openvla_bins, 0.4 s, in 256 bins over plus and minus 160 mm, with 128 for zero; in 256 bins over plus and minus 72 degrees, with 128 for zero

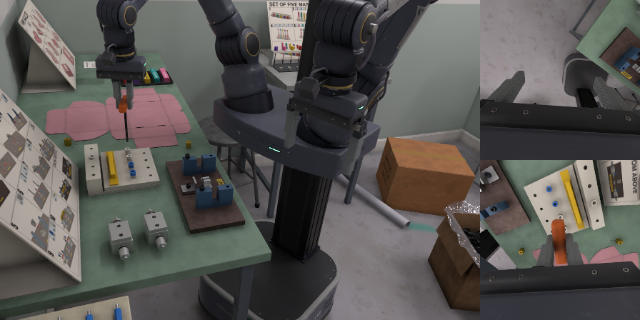R -296 -144 1020, -8 85 52, -100 -4 -9, 17. L 137 -12 702, -7 85 52, -75 -39 53, 110. Base. Camera 633, 7 -85 -52

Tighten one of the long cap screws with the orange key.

176 134 122 134 62 88 1 128 128 128 128 128 128 255 128 128 128
